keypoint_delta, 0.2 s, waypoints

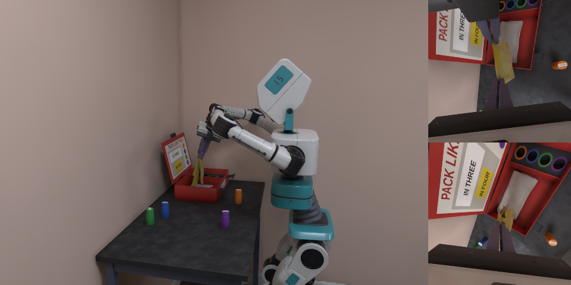R -78 391 1750, -34 94 -6, 94 34 5, 4. L -71 390 1625, -35 92 20, 94 34 6, 5. Base. Camera 669, 0 19 98, 100 0 0

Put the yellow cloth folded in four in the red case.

R500500500504501501496498500 L500500500504502500496498500 B501500441
